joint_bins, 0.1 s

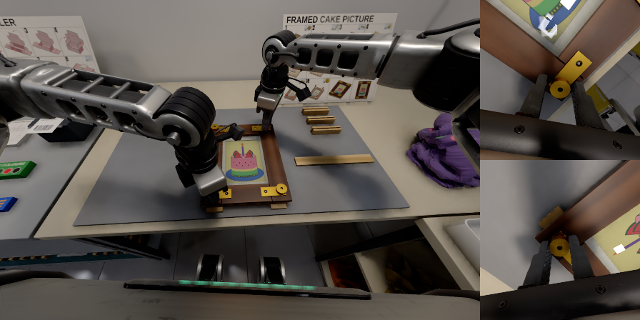R joints 94 17 -101 71 -83 82 -14, 525 -69 63, 0 0 -100, -93 37 0, 24. L joints 90 32 -96 132 -94 86 -139, 281 77 64, 0 0 -100, -86 -51 0, 35. Torso joints 343. Base. Head 2 53. Camera 115 3 408, 60 2 -80, 4 -100 0

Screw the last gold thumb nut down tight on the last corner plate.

128 128 127 128 129 127 171 0 127 128 130 129 128 129 168 80 128 128 128 128 128 128
